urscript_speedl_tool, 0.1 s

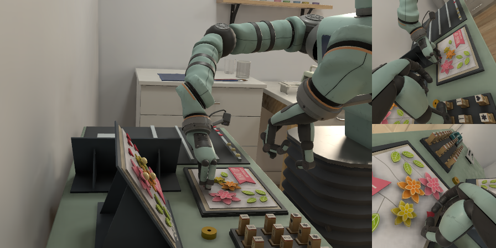R 58 343 770, 0 100 0, 16 0 -99, 4, tips 15 27 90, 15 50 92, 6 36 59. L 169 218 594, 0 100 0, 61 0 -79, 25, tips 13 -13 91, 13 -65 92, 6 -36 63. Base. Camera 1152, 1 26 97, 100 -5 0

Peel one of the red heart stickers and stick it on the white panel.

speedl(in_tool([0.000, 0.000, 0.000, 0.00, 0.00, 0.00]), a=5) # right
rq_move(248) # right
set_thumb([0.000, 0.000, 0.000]) # right
set_index([0.000, 0.000, 0.000]) # right
set_middle([0.000, 0.000, 0.000]) # right
speedl(in_tool([0.000, 0.000, 0.000, 0.00, 0.00, 0.00]), a=5) # left
rq_move(174) # left
set_thumb([0.000, 0.000, 0.000]) # left
set_index([0.000, 0.000, 0.000]) # left
set_middle([0.000, 0.000, 0.000]) # left
set_base([0.000, 0.000, 0.00])
